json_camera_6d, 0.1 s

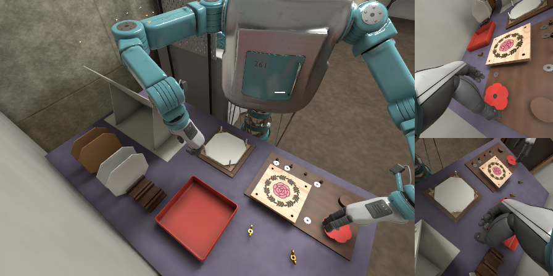R -68 20 639, -32 31 90, 77 63 6, 19, tips 15 30 124, 21 63 125, 4 64 126. L 387 237 558, 3 64 77, 99 -13 7, 89, tips 15 5 124, 21 -99 125, 4 -99 125. Base. Camera 656, -3 -64 -77
{"right": {"position": [-0.068, 0.020, 0.639], "rotation": [0.548, -0.712, 0.439, 0.773, 0.632, 0.059], "gripper": 0.019, "thumb": [0.015, 0.030, 0.124], "index": [0.021, 0.063, 0.125], "middle": [0.004, 0.064, 0.126]}, "left": {"position": [0.387, 0.237, 0.558], "rotation": [-0.144, -0.758, 0.636, 0.989, -0.131, 0.068], "gripper": 0.089, "thumb": [0.015, 0.005, 0.124], "index": [0.021, -0.099, 0.125], "middle": [0.004, -0.099, 0.125]}, "base": [0.000, 0.000, 0.000]}

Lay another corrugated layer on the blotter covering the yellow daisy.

{"right": {"position": [-0.122, 0.014, 0.627], "rotation": [0.538, -0.717, 0.443, 0.799, 0.601, 0.001], "gripper": 0.019, "thumb": [0.015, 0.029, 0.124], "index": [0.021, 0.064, 0.126], "middle": [0.004, 0.064, 0.126]}, "left": {"position": [0.387, 0.237, 0.558], "rotation": [-0.144, -0.758, 0.636, 0.989, -0.131, 0.068], "gripper": 0.089, "thumb": [0.015, 0.006, 0.124], "index": [0.021, -0.098, 0.125], "middle": [0.004, -0.099, 0.125]}, "base": [0.000, 0.000, 0.000]}
